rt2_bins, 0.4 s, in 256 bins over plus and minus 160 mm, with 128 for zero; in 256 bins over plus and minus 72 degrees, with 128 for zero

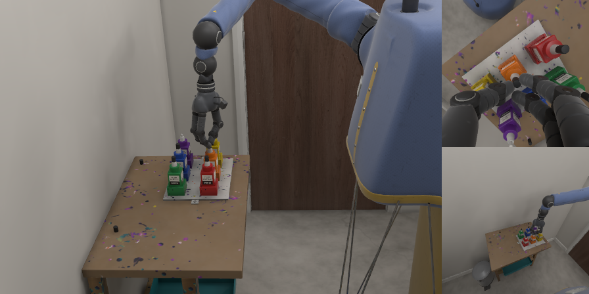R 619 -246 152, 3 10 -100, 63 77 9, 0, tips 0 -13 177, 15 15 179, -15 5 176. Base. Camera 412 1325 946, 9 -88 -46, -100 -7 -6

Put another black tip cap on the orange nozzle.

0 130 132 140 126 129 128 220 128 117 127 128 138 127 128 141 129 128 128 128
